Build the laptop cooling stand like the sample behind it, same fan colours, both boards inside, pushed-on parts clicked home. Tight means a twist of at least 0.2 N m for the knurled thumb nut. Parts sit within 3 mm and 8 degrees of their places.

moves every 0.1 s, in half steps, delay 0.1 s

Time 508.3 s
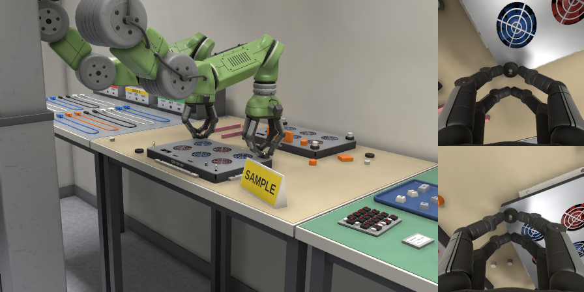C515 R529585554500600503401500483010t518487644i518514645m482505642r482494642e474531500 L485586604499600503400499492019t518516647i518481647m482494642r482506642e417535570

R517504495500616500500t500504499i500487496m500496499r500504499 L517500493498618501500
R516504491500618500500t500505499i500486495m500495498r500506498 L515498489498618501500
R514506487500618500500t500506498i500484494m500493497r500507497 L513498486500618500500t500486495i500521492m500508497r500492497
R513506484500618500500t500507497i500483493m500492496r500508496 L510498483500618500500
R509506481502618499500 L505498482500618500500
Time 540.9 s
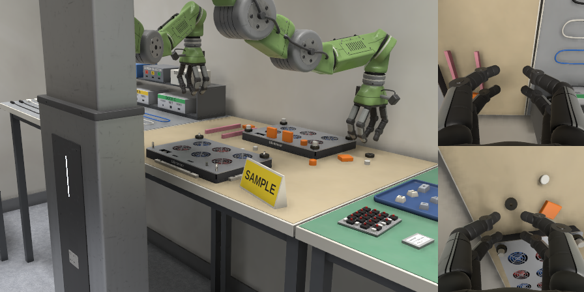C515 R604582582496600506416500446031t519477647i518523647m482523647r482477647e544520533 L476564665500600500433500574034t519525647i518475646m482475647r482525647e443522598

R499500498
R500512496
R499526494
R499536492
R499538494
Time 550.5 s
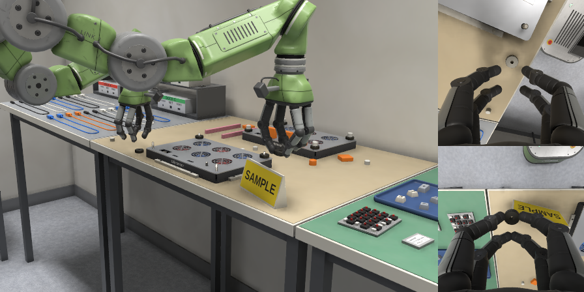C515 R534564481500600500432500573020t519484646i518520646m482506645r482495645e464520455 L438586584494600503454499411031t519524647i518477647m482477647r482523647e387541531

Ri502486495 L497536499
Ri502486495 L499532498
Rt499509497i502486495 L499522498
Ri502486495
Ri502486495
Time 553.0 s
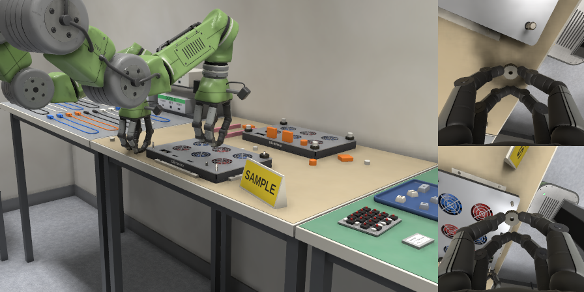C515 R495572525494600504453500412018t518485646i518519645m482505645r482495645e454529464 L438593584494600503453500411018t519516646i518482646m482494645r482504645e386543530

Ri501487496 L506438493502504499500t500481491i500527487m500525485r500475484
Ri501487496 L517410484500512500500t500488495i500518493m500516492r500483491
Ri501487495m500488494 L535404470501516502500t500486495i500520492m500518491r500481490
L555414457501518502500t500484493i500524490m500521488r500478487
L555446457500514500500t500481492i500527488m500525486r500475485
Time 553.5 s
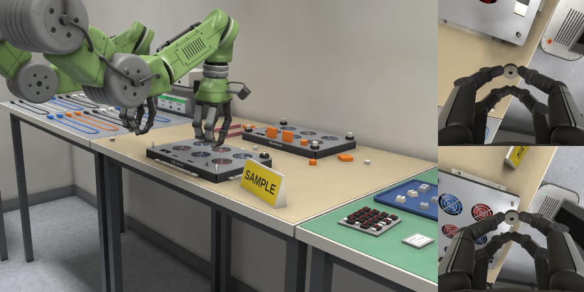C515 R495571525494600504452500412019t518484647i518519646m482506645r482495645e454529463 L443575580494600504446501416019t519517646i518482646m482494645r482504646e391536532

R499500498 L539484470498510501500t500479490i500529486m500527483r500473483
L519506483t500485494i500521492m500520490r500480489
Lt500491496i500514495m500512494r500487494e493474494
Le491474493
Le489472494
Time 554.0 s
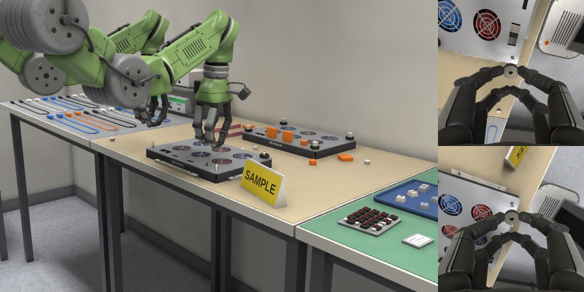C515 R496572525494600504452500412019t518484647i518519646m482506645r482495645e454529463 L451571575494600504441500419019t519517646i518482646m482494646r482505646e394535532

hold
hold
R501520497 L498520496
R501540497 L498540494
R501546497500498500500 L498548494e490520491
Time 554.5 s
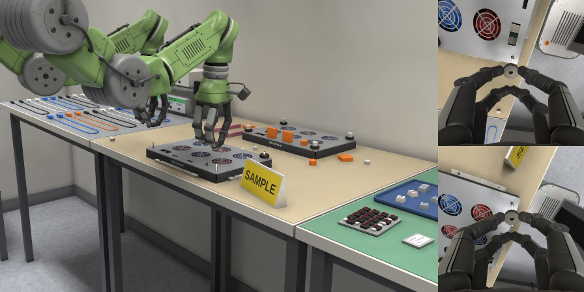C515 R496575525494600503452500412019t518484647i518519646m482506645r482495645e454531463 L451574574494600504441499419019t519517646i518482646m482494646r482505646e393537531

R501538497 L498540494501500497500
R500524496500500500500 L498524494t500488496i500516494m500515493r500485492
Lt500490496i500514495m500513494r500487493
hold
hold
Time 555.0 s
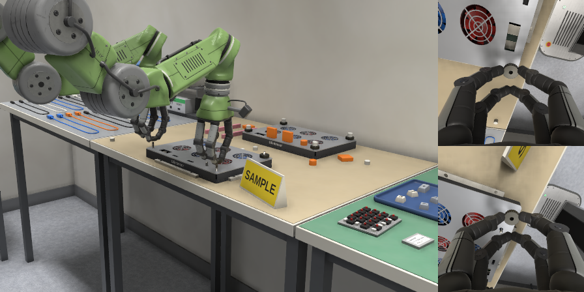C515 R496581524494600503453500412019t518484647i518519646m482506645r482495645e453533462 L451581574495600504441500419019t519517646i518482646m482494646r482504646e392539530

L500500500
R498502501 L498502501
R498506501 L497506499
R498508501 L497508499
R497510499 L499510498
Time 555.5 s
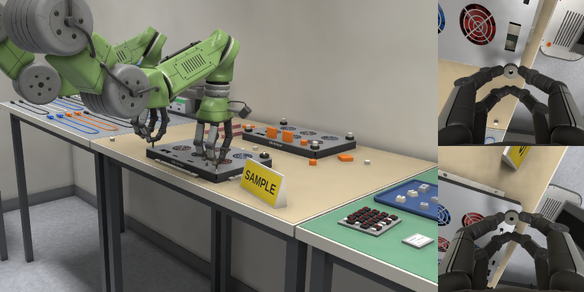C515 R496582525494600503453500412019t518484647i518519646m482506645r482495645e453534463 L451582574495600504441500419019t519517646i518482646m482494646r482505646e391540530

R497512499 L497510499
R499510498 L499510498
R499508498 L499510498
R499508498 L499510498
R497506499 L497504499500500500500
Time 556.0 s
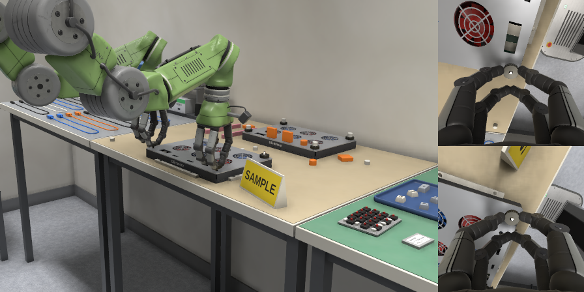C515 R496586525494600503453500412019t518485646i518520646m482506645r482495645e453535462 L451586574495600504441500419019t519517646i518482646m482494646r482505646e391541530

hold
hold
R501500502500532500500t501512495i499482494m500484492r500515492 L500500504497532497500
R503500507500568500500t501507497i499488497m500490496r500509496 L502500510493568494500t499492497i501512496m500511495r500489495
R506500508500596500500i499490497m500491496r500508496 L507500510494596496500t499491497i501512496
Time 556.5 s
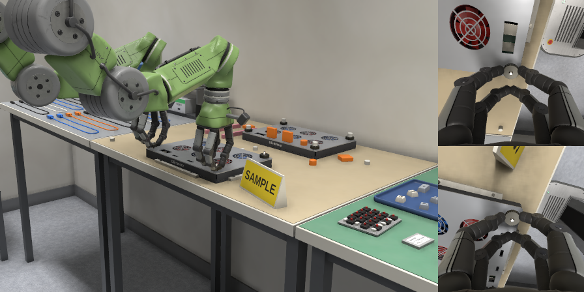C515 R496586525495600505434500425019t519485646i518520646m482506645r482495645e453534462 L451586574497600502424500435019t519517646i518482646m482494646r482505646e391541530

R509500507500610500500t500508497i499487496m500489495r500510495 L510498509499610498500t499490496i501514495m500513494r500487494
R512500503500616500500t500509496i499486495m500488494r500512494 L513498505500616500500t500488496i501515495m500514493r500486493
R513500501499616498500t500510496i499484494m500486493r500513493 L514498503500618500500t500487495i501517493m500516492r500484491
R514500498497618499500t500511496i499482494m500485492r500515493 L515498500500618500500t500486495i501518493m500517491r500483491
R514500496496618502500t500512495i499481493m500483491r500516492 L515498495502618499500t500486494i501520492m500519490r500481490
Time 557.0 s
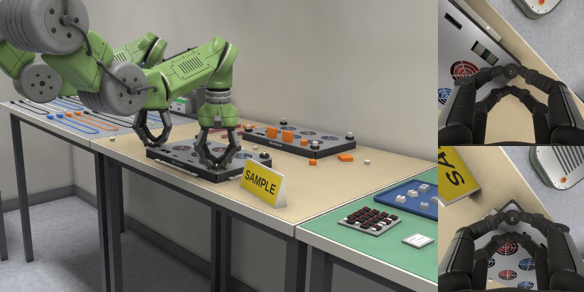C515 R500586526501600505402500519019t519485646i518520646m482506645r482495645e453531462 L455586575501600502405500532019t519517646i518482646m482494646r482504646e392539531

R512500493496618502500t500513495i499480493r500517492 L514498492502618499500i501520492m500518490r500482490
R510500489496618502500i499481493r500517491 L513498490500618500500i501520492
R510500487499618503500i499481493e503496501 L510498487500618500500
R506500484501616502500e501494497 L506498484500616500500e499496498
R502500484500616500500 L504498483502616499500
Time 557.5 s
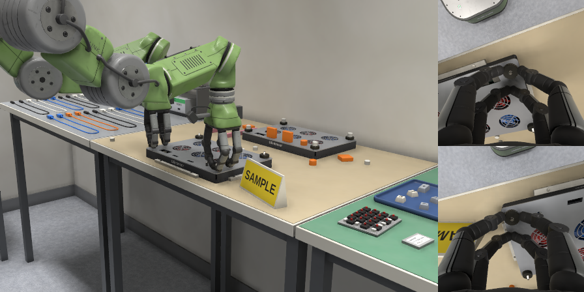C515 R503586523502600501469500595019t519485646i518519646m482506645r482495645e453529462 L457586573502600500482500598019t519516646i518482646m482494645r482504646e392537531

R499500483500618500500 L499498483500618500500
R495500483500618500500 L497498484500618500500i501520492m500517491
R493500483500618500500 L493498483500618500500t499487495i501519492
R489500485500618500500 L489498485500618500500i501520492
R486500488500616500500 L488498488500618500500i501519492
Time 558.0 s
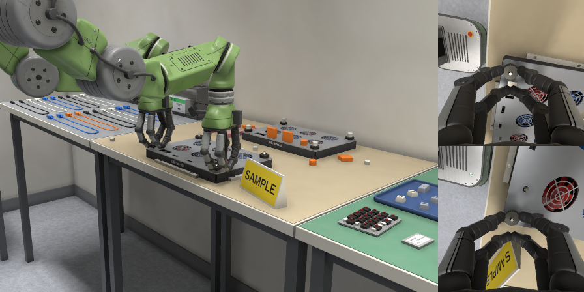C515 R501586519502600499569500573019t519485646i518519646m482506645r482495645e452524460 L456586569502600498578500563019t519516646i518482646m482494645r482504646e391535529

R485500491500618500500 L485498491502618499500i501519492
R484500494500618500500 L483498492502618499500i501519492
R481500497500618500500 L483498496501618502500i501519492
R483500501500618500500 L483498501501616502500i501519492
R484500503500618500500 L485498505500616500500i501519492
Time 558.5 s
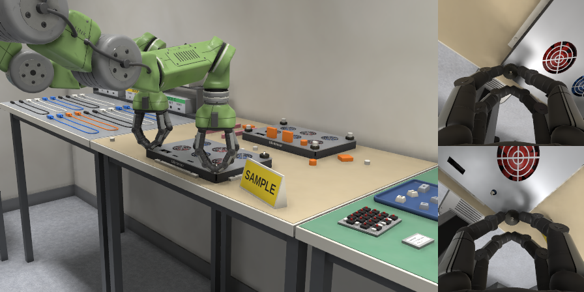C515 R497586519499600498597500475019t519485646i518519646m482506645r482495645e451520459 L452586568499600498593500462019t518516646i518482646m482494645r482504646e388532528

R485500506500614500500 L485498506500616500500i501519492
R488500507500602500500e502498506 L486498508500604500500i501519492
R491500508500586500500 L490498507500586500500i501519492
R493500505500550500500 L493498505502550499500i501519492
R496500500500518500500 Li501519492
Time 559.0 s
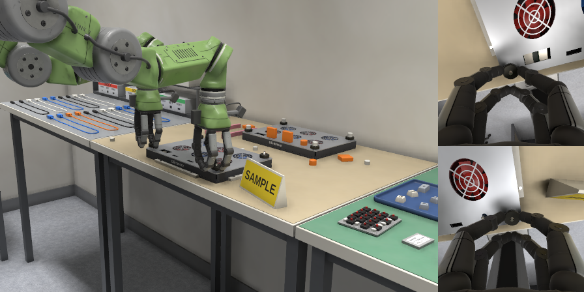C515 R495586521498600499548500413019t519485646i518520646m482506645r482495645e451518460 L450586570498600499536500407019t518517646i518482646m482494645r482504646e387529527

L497498499500502500500i501519493
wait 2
Rt499509496i500486495m500487494r500512494 Lt500490496i501514495m500513494r500487493
Rt500503499i500495499m500496498r500504498 Lt500496499i500505499m500505498r500495498
Rt500499500i500501500m500501500r500499500 Lt500501500i500499500m500499500r500501500
Rt500499500i500501500m500501500r500499500 Lt500501500i500499500m500499500r500501500
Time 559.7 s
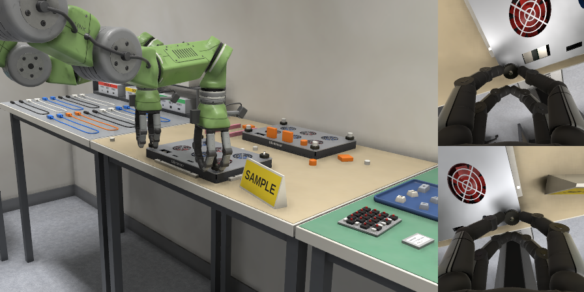C515 R495586521498600499547500412022t519483647i518521646m482507646r482493645e451517460 L450586570498600499535500406022t518518647i518480647m482492646r482506646e387529528

Rt500498500i500502500m500502500r500499500 Lt500502500i500498500m500498500r500502500
R497500499t500498500i500502500m500502500r500498500 Lt500502500i500498500m500498500r500502500
Rt500495500i500505500m500507500r500493500 Lt500505500i500495500m500493500r500507500
Rt500493500i500507500m500514501r500485501 Lt500507499i500494499m500487500r500515500
Rt500496500i500505500 Lt500504500i500496500m500487501r500514501
Ri500502500m500509500r500490501 Lt500501500i500499500
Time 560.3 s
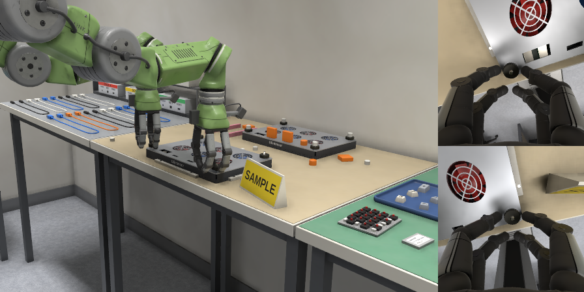C515 R495586521498600499548500412035t519477647i518527646m482517646r482484646e450518460 L450586570498600499535500406034t518525646i518475646m482483646r482516646e387529528

R499498498500496500500i500498500m500504500 L499498498500496500500t500498500i500502500r500505500
R501494493500468500500i500497500m500502500 L500496496500468500500m500498500
R506488489500434500500i500496500 L502492490500436500500i500502500
R510486487500406500500i500497500 L506494489500408500500e502500499
R512488488500392500500 L510496487500390500500
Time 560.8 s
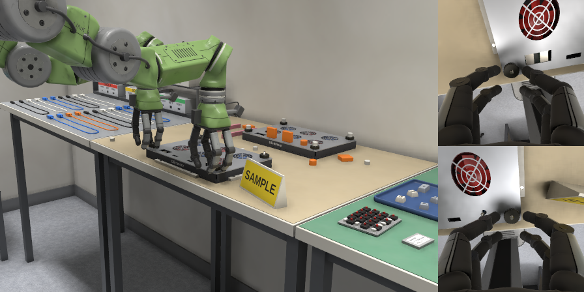C515 R496585519498600498573500432033t519476647i518525646m482523646r482477647e450518459 L450585569498600498562500422031t518524646i518476646m482477647r482523646e387529527

R516492491500384500500 L513500490500384500500
R517496495500382500500 L517500493500382500500
R517498499500382500500 L516500497500382500500
R515500504500384500500e508522508 L515498500500382500500e506506504
R514498507500384500500 L515498504502384499500
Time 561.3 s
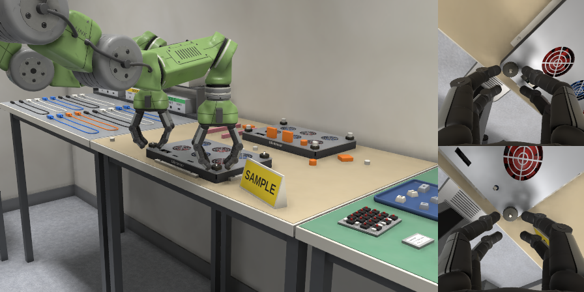C515 R500584518501600498596500530032t519476647i518524646m482523646r482477647e452522460 L454585567500600497599500516031t518524646i518477646m482476647r482523646e390532528

R512498508500382500500 L514500507500384500500
R509498511500382500500 L511498510499382498500
R506500515500384500500 L508500514499382498500
R503500516500384500500 L506500515500384500500
R498500516500384500500 L503500516500384500500
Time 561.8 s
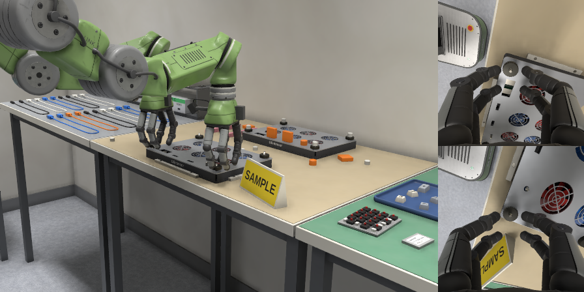C515 R503584522502600500521500598032t519476647i518524646m482523646r482477647e454526462 L458585570503600499534500594031t518524646i518477646m482476647r482523646e392535530

R496498517502382499500 L498500516500382500500
R493498514502382499500 L494498516500382500500
R488498514501382497500e500520504 L490498513500382500500e503502503
R485498511503384497500 L488500512502382499500
R483498507503384497500 L484500509502384499500
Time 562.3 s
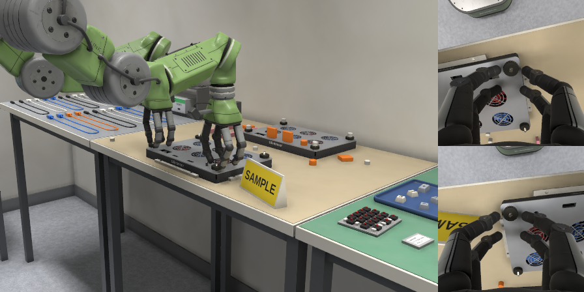C515 R502584526502600503424500565032t519476647i518524646m482523646r482477647e453530463 L457586575502600501434500575031t518524646i518477646m482476647r482523646e393537531

R482500503504382498500 L483498507499384498500
R482502499504382500500 L482500503499382498500
R483504496503384501500 L483500501500382500500
R484506494502384499500 L483500496500382500500
R485508491500384500500 L483500492500386500500
